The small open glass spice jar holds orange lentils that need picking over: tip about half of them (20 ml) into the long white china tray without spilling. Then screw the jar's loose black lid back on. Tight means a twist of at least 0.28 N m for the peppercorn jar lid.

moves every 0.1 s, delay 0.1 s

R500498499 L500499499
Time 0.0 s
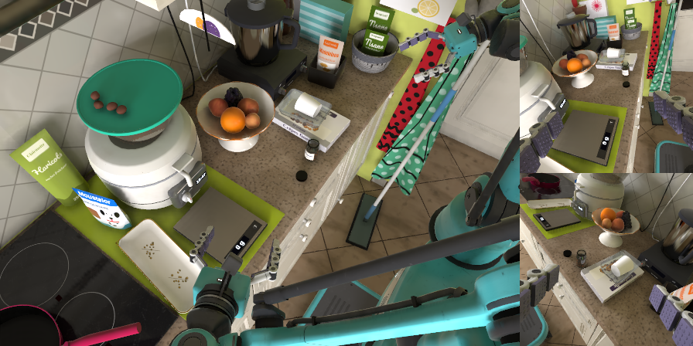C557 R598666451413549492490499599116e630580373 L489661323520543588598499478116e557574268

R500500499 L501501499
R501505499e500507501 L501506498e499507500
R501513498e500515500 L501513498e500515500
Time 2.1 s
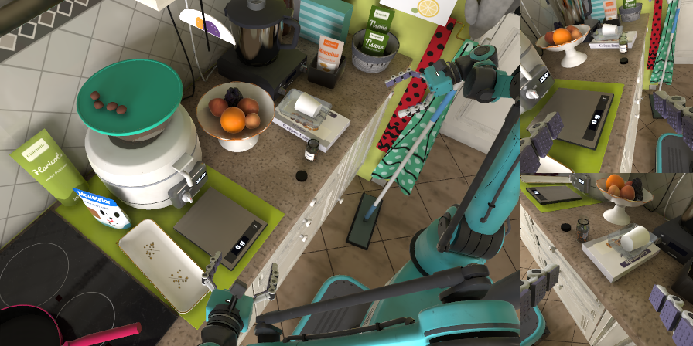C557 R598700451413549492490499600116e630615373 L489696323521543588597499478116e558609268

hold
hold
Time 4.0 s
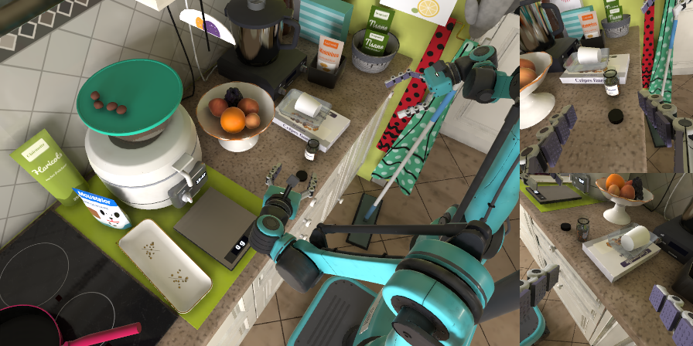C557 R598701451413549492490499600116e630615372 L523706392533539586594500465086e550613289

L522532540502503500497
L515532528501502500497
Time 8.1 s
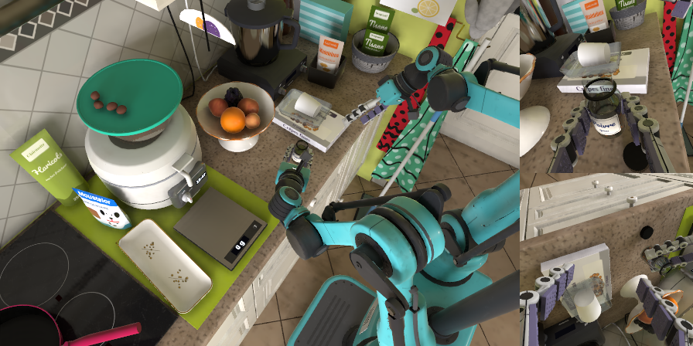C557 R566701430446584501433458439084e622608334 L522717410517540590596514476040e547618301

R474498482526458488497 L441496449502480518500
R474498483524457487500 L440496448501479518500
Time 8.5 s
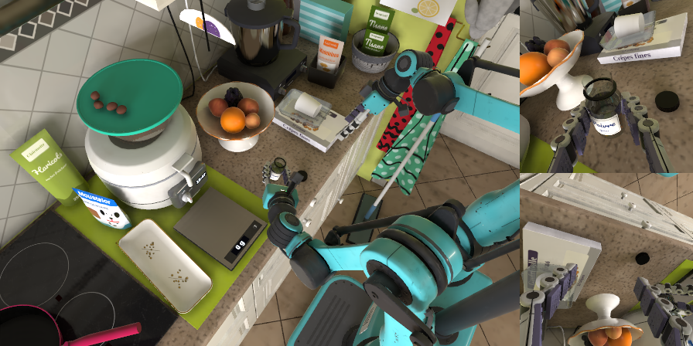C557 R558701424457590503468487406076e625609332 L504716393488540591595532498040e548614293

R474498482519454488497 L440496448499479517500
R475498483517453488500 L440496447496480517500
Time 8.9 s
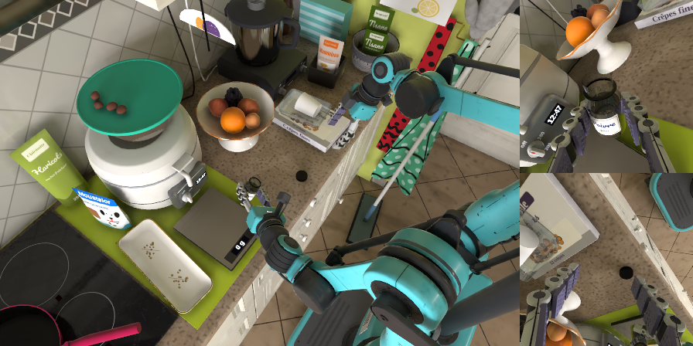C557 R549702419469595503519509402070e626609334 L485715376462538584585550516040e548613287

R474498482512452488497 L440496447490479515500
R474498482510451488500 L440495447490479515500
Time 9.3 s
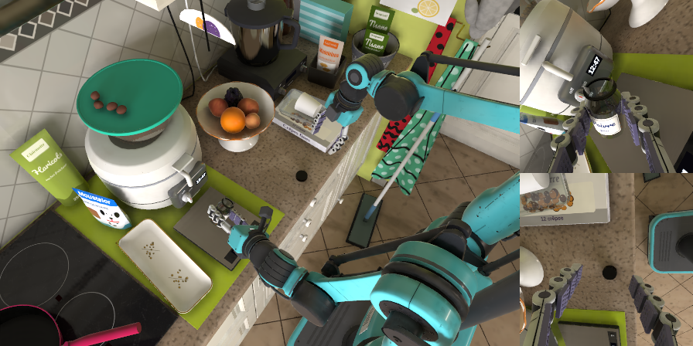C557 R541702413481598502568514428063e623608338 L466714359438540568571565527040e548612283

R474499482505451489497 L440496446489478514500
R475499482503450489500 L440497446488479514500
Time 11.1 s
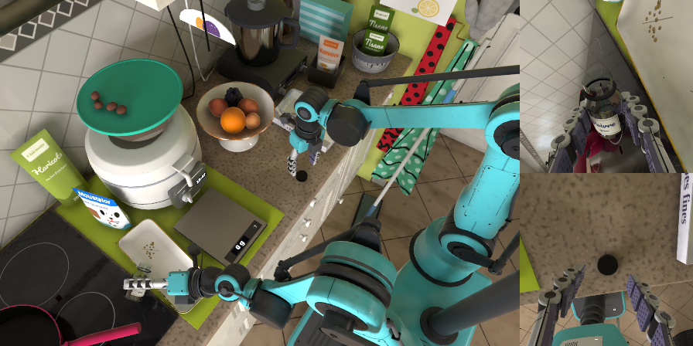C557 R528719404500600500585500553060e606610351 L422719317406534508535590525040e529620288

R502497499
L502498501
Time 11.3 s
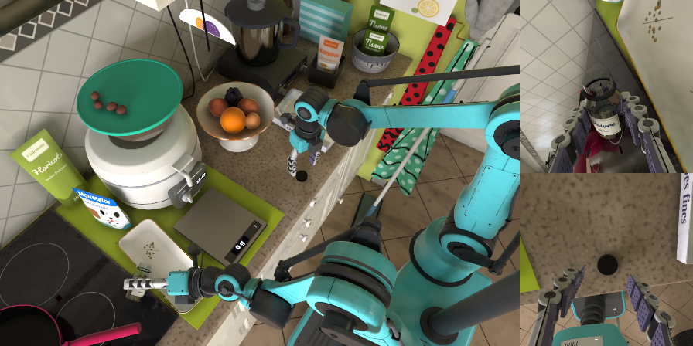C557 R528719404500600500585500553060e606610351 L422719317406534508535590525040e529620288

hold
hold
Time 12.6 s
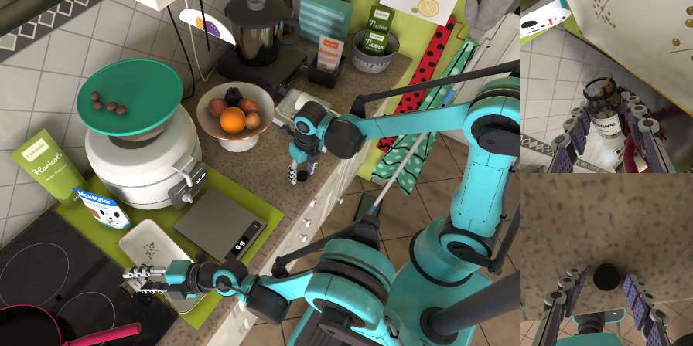C557 R529732404500600500585500553035e599612355 L421719320406534508527585455040e529620289

R501499500500500500490 L499496503484506502500
R501498500500500500490 L488493488490504501500
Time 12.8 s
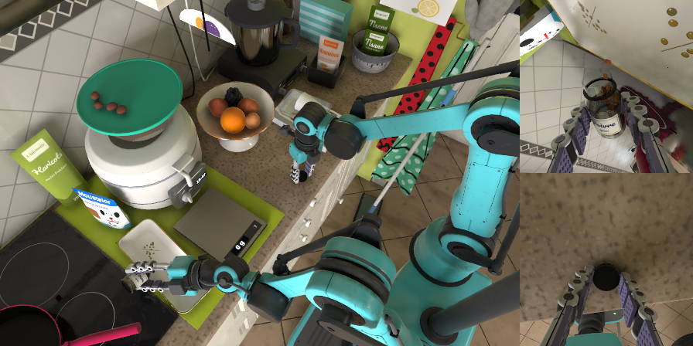C557 R529732404500600500585500553034e599612355 L422719323406534508524579444040e530621290

R501493501500500500490 L495496494493503501500
R502486501 L509500508493502501500
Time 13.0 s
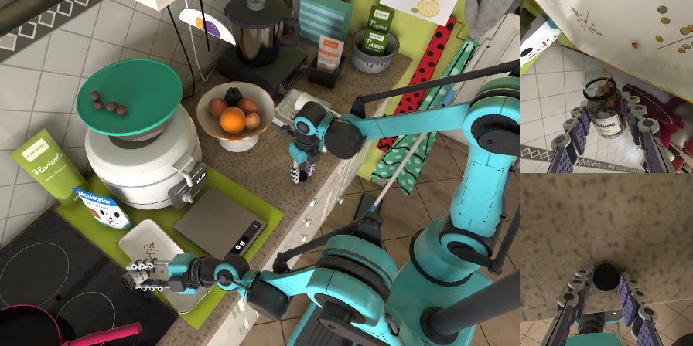C557 R529732404500600500585500553034e599612355 L420718321407535508523576439040e529620289

R503475503 L505498506493502502500
R504464505 L493493495493502501500
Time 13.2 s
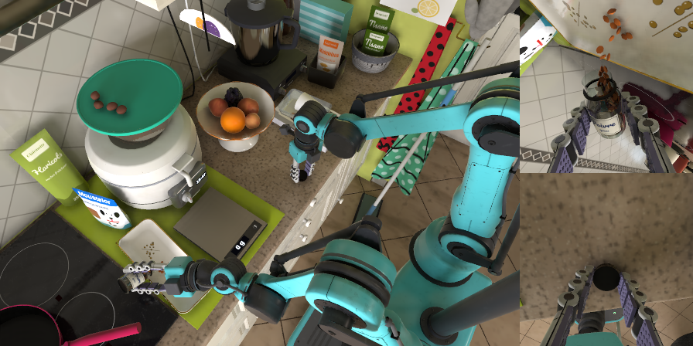C557 R529730404500600500585500553034e601612354 L421719322406534508521574436040e530621290

R505455508 L497496497494502501500
R507450511500501500500 L509500508494503501500
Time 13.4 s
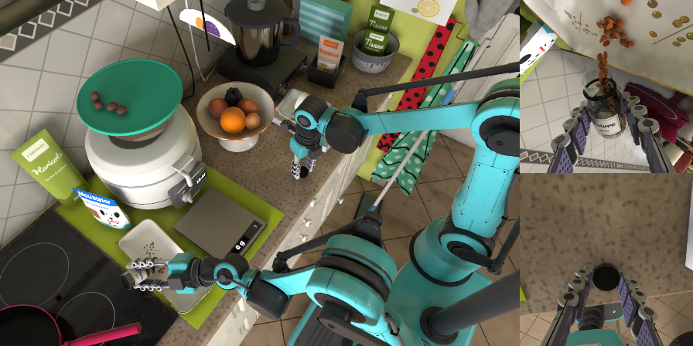C557 R529724406500600500585500553034e605611352 L420718321406534508520571433040e530620289

R511451519500502500500 L505498505494502501500
R515454527500503500500 L493493495494502501500
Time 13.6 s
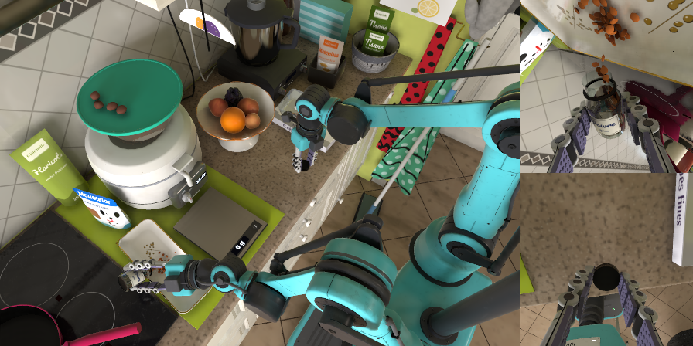C557 R530716407500600500585500553034e608610350 L421719323406534508519569430040e530621290

R518456532500503500500 L498496498495502500500
R519458534501504500500 L510501508496502500500
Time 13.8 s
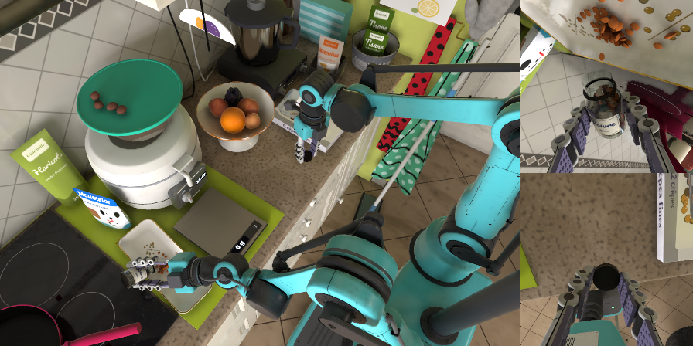C557 R532709412500600499586500551034e610609350 L420718322406534508518567428040e530620289

R519462535501504500500 L505499504497501501500
R519466534501504500500 L493494494497501501500
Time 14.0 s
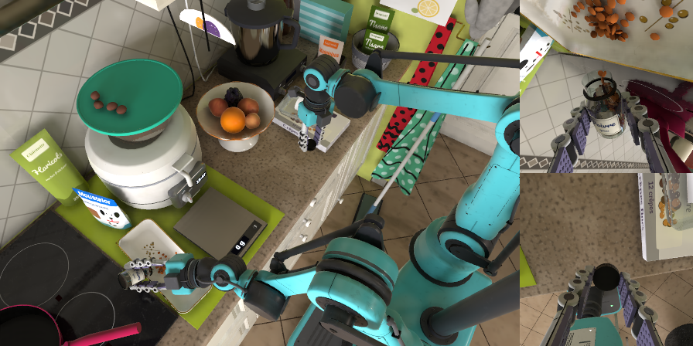C557 R535702418500600500587500550034e611609350 L421718323406534508517565426040e530620290

R515473527 L497496497
R510479518 L509501506
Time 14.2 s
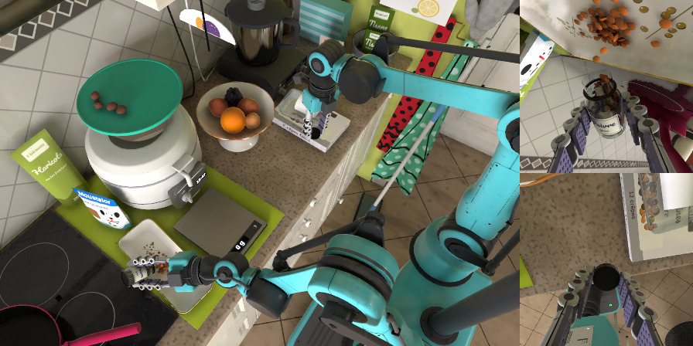C557 R537697424500600500588500548034e611609350 L420718322406534508517564425040e530620289

R506487510 L505499502
R504493506500501500500 L492495491502499500500
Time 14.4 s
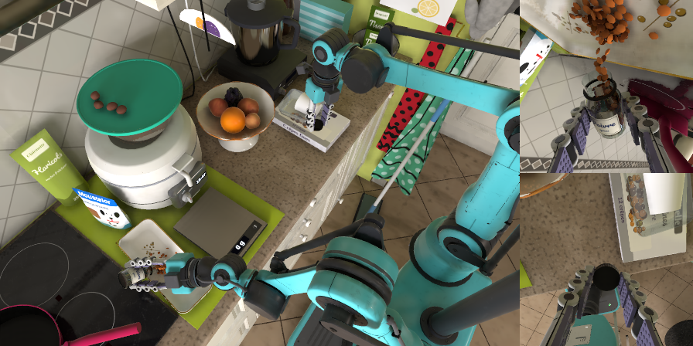C557 R539694426500600500588500547034e611609351 L421718324406534508516564425040e530620290

R502497502 L490496487515495498500
L500501491529489496500
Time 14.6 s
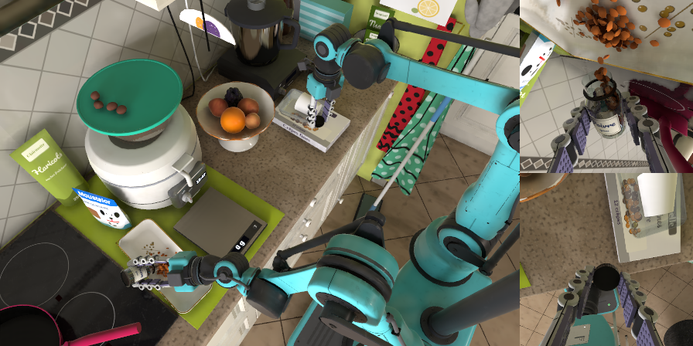C557 R539693427500600500588500547034e611609351 L420718322406534508517564425040e530620289

L509502502538486496500
L513499511541485495500
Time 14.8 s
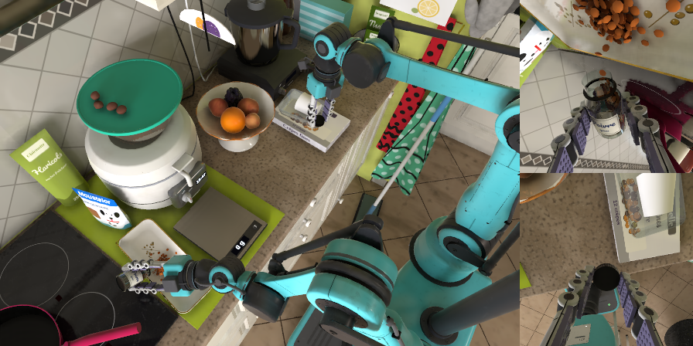C557 R539693427500600500588500547034e611609351 L420718321406534508522576439040e530620289

L514494521536486496500
L515491526530489496500
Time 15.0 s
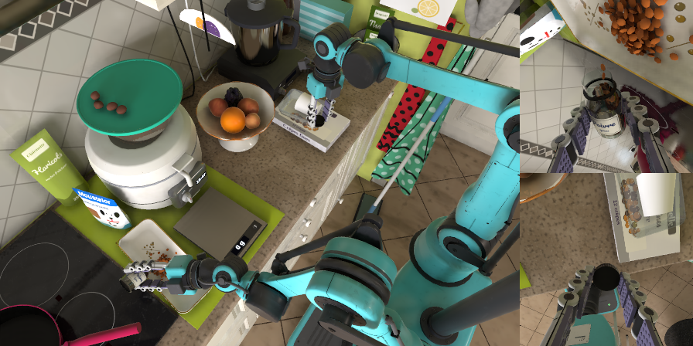C557 R539693427500600500588500547034e611609351 L421718323406534508528587460040e531620290

L515490527522492498500
L513491523514495499500
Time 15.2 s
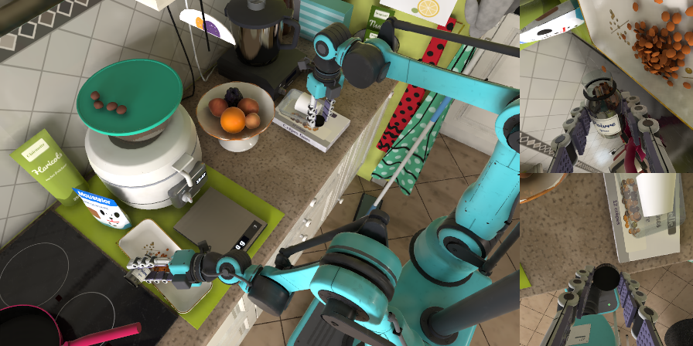C557 R539693427500600500588500547034e611609351 L424717327406534508532592476040e533620292

L509494515508498499500
hold
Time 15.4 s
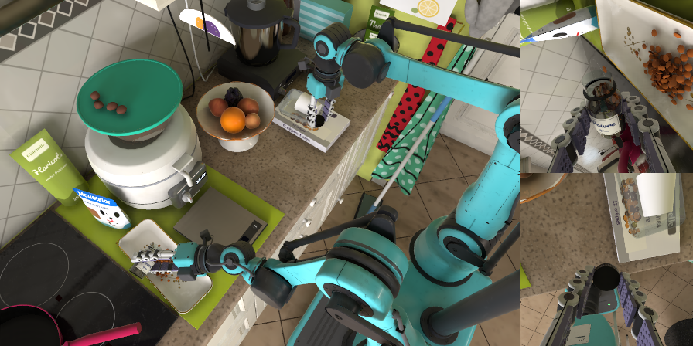C557 R539693427500600500588500547034e611609351 L425716331406534508533593484040e534619293

L502497502502500500500
hold
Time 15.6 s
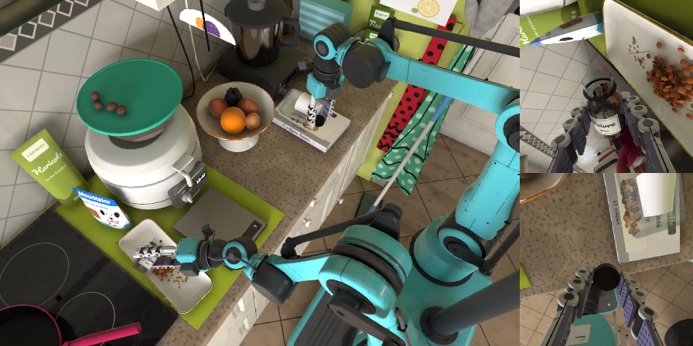C557 R539693427500600500588500547034e611609351 L426716332406534508533593486040e534619293

L501498500
hold
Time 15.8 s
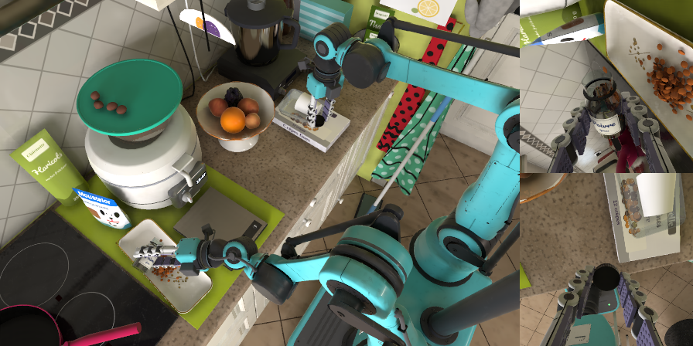C557 R539693427500600500588500547034e611609351 L426716333406534508533593487040e534619293

hold
hold
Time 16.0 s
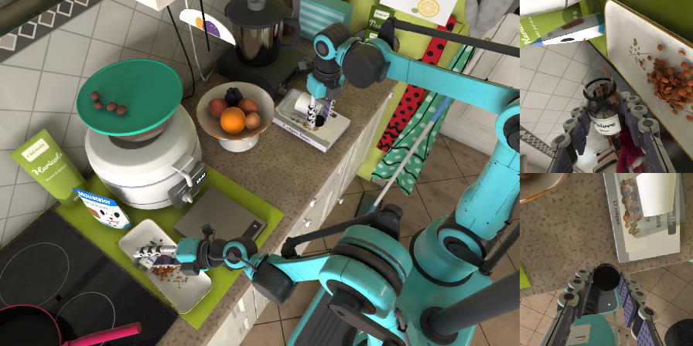C557 R539693427500600500588500547034e611609351 L426716333406534508533594487040e534619293

L497500491496501501500
L493502483491503501500
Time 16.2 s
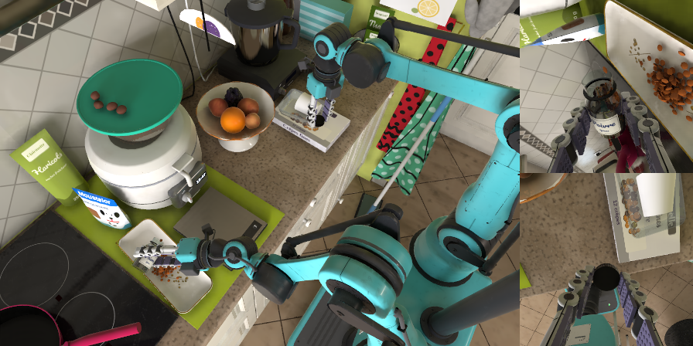C557 R539693427500600500588500547034e611609351 L426716333406534508533593486040e534619293

L488505475483506502500
L486506471476509503500
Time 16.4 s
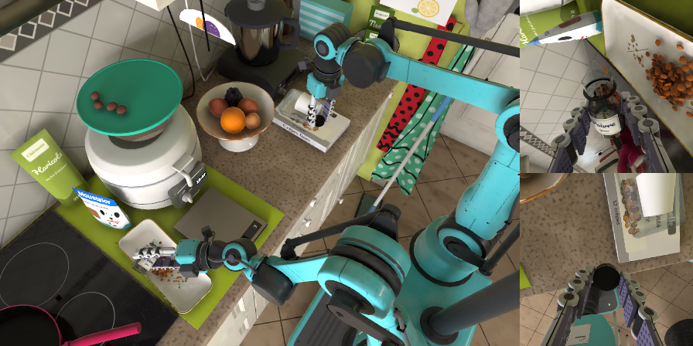C557 R539693427500600500588500547034e611609351 L425716330406534508532593480040e533620292

L487505474468511504500
L492503482463513504500
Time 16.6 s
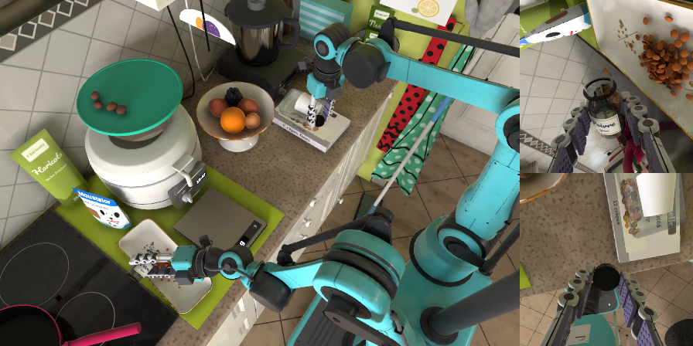C557 R539693427500600500588500547034e611609351 L422718325406534508529589466040e530620290

L501502497462513504500
L508500508464513504500
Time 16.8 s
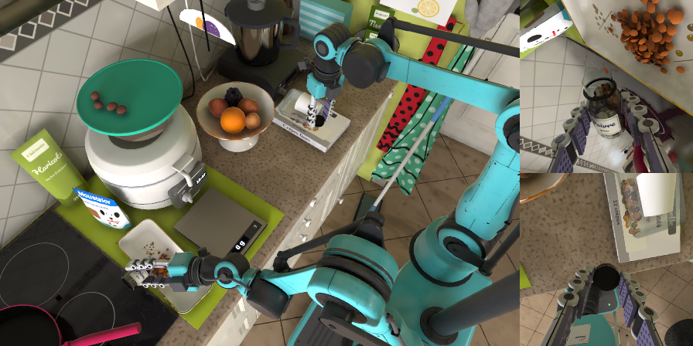C557 R539693427500600500588500547034e611609351 L421719322406534508525580446040e530620290

L499495502474509503500
L486491490488505502500
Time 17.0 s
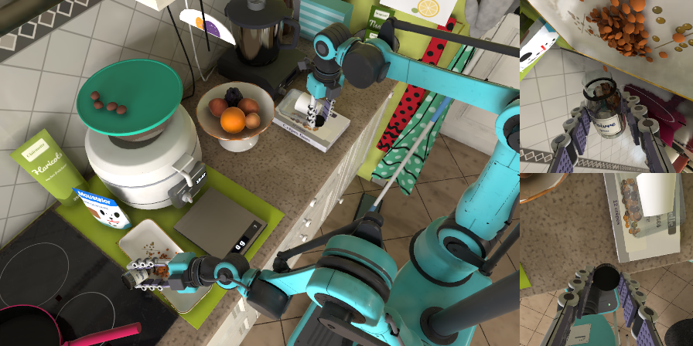C557 R539693427500600500588500547034e611609351 L422719324406535508519568430040e530620291

L488494485510497499500
L499500490529490497500
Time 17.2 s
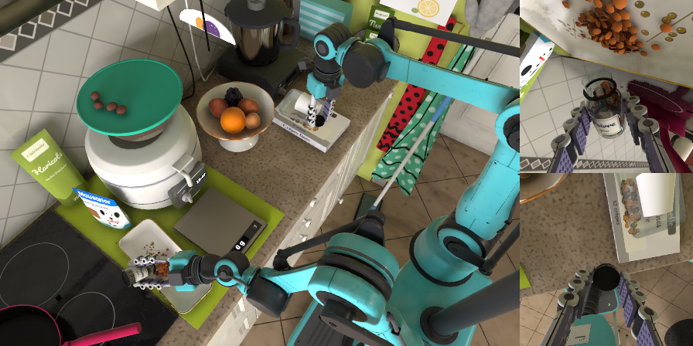C557 R539693427500600500588500547034e611609351 L420718322407535508517564425040e530620289

L509502501539485496500
L513499511541484496500
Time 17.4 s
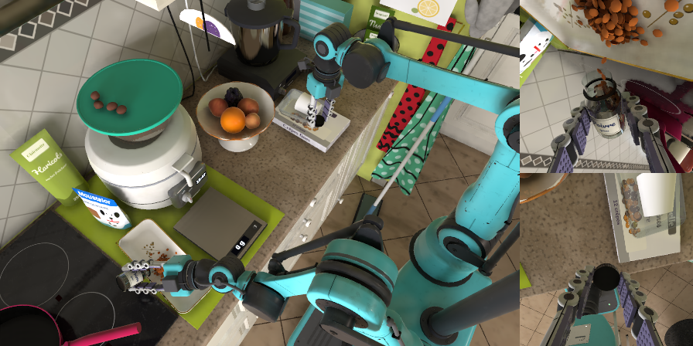C557 R539693427500600500588500547034e611609351 L419718321406534508522576439040e529620289

L514494521537486496500
L515491526530489496500
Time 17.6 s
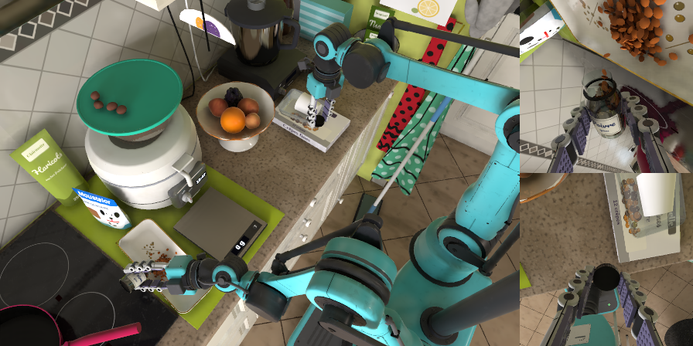C557 R539693427500600500588500547034e611609351 L421718323406534508528587460040e530620290

L515491527522493497500
L513492523514496499500
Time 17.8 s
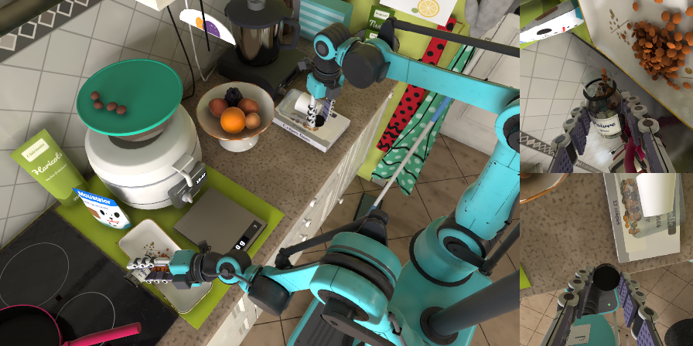C557 R539693427500600500588500547034e611609351 L423717327406534507532592476040e533619292

L509494515508498500500
L505496508504499500500
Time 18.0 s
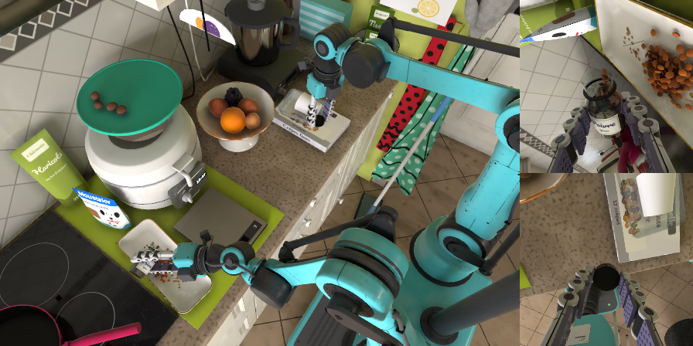C557 R539693427500600500588500547034e611609351 L425716331406534508533593484040e534619293

hold
hold
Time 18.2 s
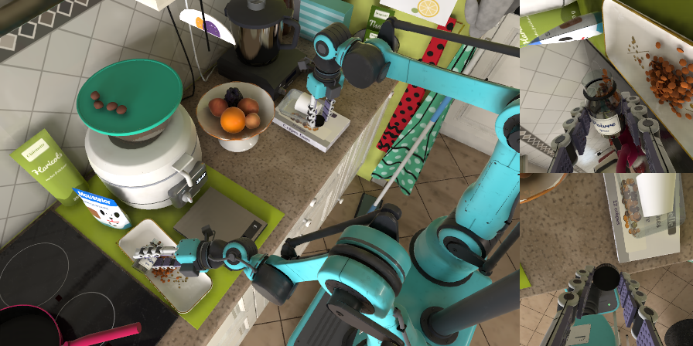C557 R539693427500600500588500547034e611609351 L426716332406534508533593486040e534619293

hold
hold
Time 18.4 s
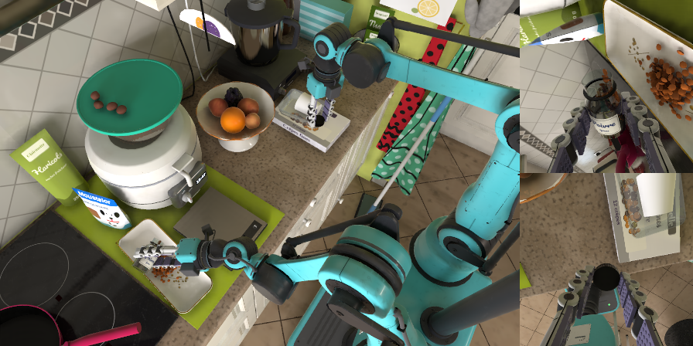C557 R539693427500600500588500547034e611609351 L426716332406534508533593486040e534619293

hold
L508498505503502500500
